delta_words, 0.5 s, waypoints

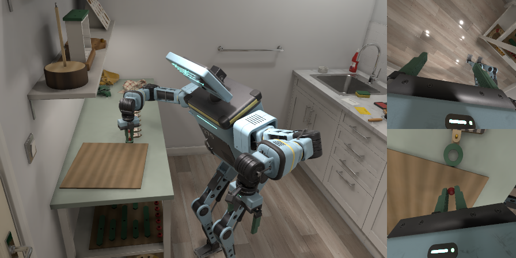R -330 912 1594, 0 100 1, 87 0 50, 16. L 190 764 817, 0 100 0, -55 0 84, 110. Base. Camera 977, 2 47 88, 100 -4 0

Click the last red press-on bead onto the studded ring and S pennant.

R left 24 down 16 away 101 cw 20 close 16 L right 0 tipaway 0 B500500500
